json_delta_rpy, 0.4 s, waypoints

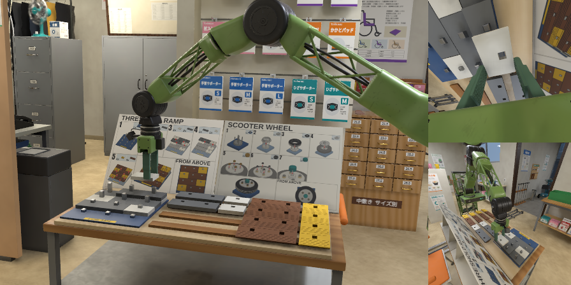R 1020 -191 99, -1 0 -100, 1 -100 0, 55. Base. Camera 491 1097 478, 23 -95 -19, -97 -24 3

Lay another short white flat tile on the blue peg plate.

{"arm": {"position": {"x": 121.1, "y": 17.5, "z": -6.9}, "rotation": {"roll": -0.2, "pitch": -0.5, "yaw": -0.5}, "grip": 0.43}}
